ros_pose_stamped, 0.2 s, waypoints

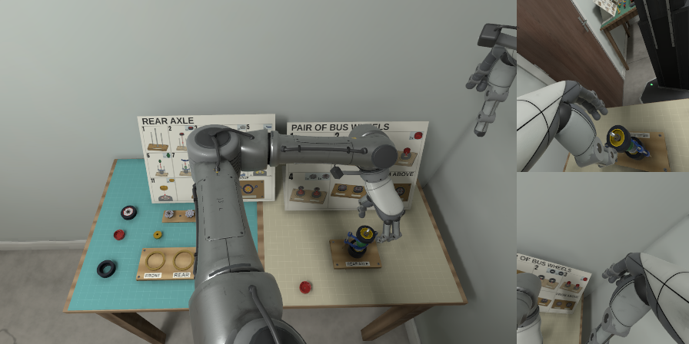R 605 47 554, 0 0 -100, 100 0 0, 104, tips 9 -10 133, 25 112 135, 7 113 135, -11 113 131. L 531 108 189, 0 0 -100, 56 83 0, 57, tips 13 -14 134, 26 -88 135, 7 -88 136, -11 -43 71. Base. Camera 80 224 908, 55 25 -80, 40 -92 -1
right_pose: {position: {x: 0.6048, y: 0.0467, z: 0.5538}, orientation: {x: -0.707, y: -0.707, z: 0.001, w: 0.000}}
right_gripper: {position: 0.1037}
right_thumb: {thumb_x: 0.0088, thumb_y: -0.0100, thumb_z: 0.1331}
right_index: {index_x: 0.0249, index_y: 0.1122, index_z: 0.1349}
right_middle: {middle_x: 0.0065, middle_y: 0.1127, middle_z: 0.1353}
right_ring: {ring_x: -0.0114, ring_y: 0.1131, ring_z: 0.1313}
left_pose: {position: {x: 0.5312, y: 0.1081, z: 0.1887}, orientation: {x: 0.293, y: 0.956, z: -0.002, w: 0.001}}
left_gripper: {position: 0.0575}
left_thumb: {thumb_x: 0.0126, thumb_y: -0.0140, thumb_z: 0.1343}
left_index: {index_x: 0.0259, index_y: -0.0875, index_z: 0.1354}
left_middle: {middle_x: 0.0070, middle_y: -0.0878, middle_z: 0.1357}
left_ring: {ring_x: -0.0107, ring_y: -0.0434, ring_z: 0.0713}
base: {forward: 0.0000, left: 0.0000, turn_left: 0.000}

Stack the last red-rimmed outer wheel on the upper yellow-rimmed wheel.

right_pose: {position: {x: 0.6051, y: 0.0468, z: 0.5536}, orientation: {x: -0.707, y: -0.707, z: 0.002, w: 0.001}}
left_pose: {position: {x: 0.5310, y: 0.1085, z: 0.1914}, orientation: {x: 0.293, y: 0.956, z: -0.002, w: 0.000}}
left_gripper: {position: 0.0577}
left_thumb: {thumb_x: 0.0125, thumb_y: -0.0143, thumb_z: 0.1343}
left_index: {index_x: 0.0259, index_y: -0.0877, index_z: 0.1354}
left_middle: {middle_x: 0.0069, middle_y: -0.0879, middle_z: 0.1356}
left_ring: {ring_x: -0.0106, ring_y: -0.0434, ring_z: 0.0714}
base: {forward: -0.0001, left: 0.0000, turn_left: 0.000}
